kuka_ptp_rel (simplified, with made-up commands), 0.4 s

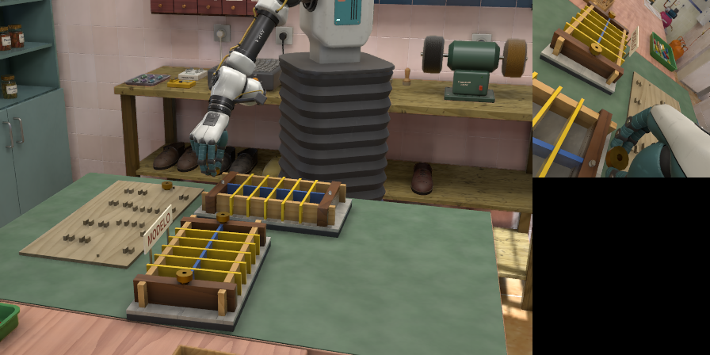R joints 10 36 93 11 -74 42, 473 -504 105, 0 -1 -100, 77 -64 1, 21, tips 15 29 124, 24 64 125, 7 65 125, -10 43 56, -22 42 51. Torso joints 441. Base. Camera 2013 -785 640, -91 25 -34, 26 97 0

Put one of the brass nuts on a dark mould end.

PTP_REL {A1 -1.57, A2 0.57, A3 2.78, A4 4.39, A5 2.24, A6 -7.07}
GRIP(6.0)
